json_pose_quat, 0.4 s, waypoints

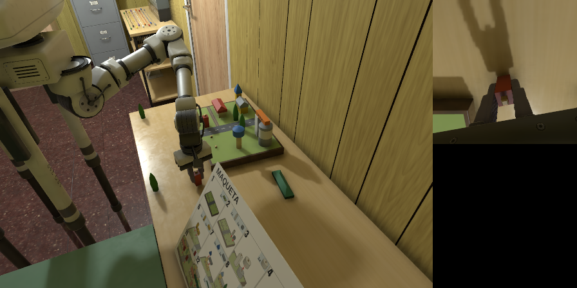R 548 -140 33, 0 0 -100, -94 -33 0, 22. Base. Camera 557 -801 686, 8 78 -62, 98 -16 -8
{"arm": {"position": [0.548, -0.140, 0.033], "rotation": [0.001, -0.816, 0.578, 0.000], "gripper": 0.022}, "base": [0.000, 0.000, 0.000]}

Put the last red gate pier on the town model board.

{"arm": {"position": [0.549, -0.138, 0.044], "rotation": [0.002, -0.815, 0.579, -0.001], "gripper": 0.000}}
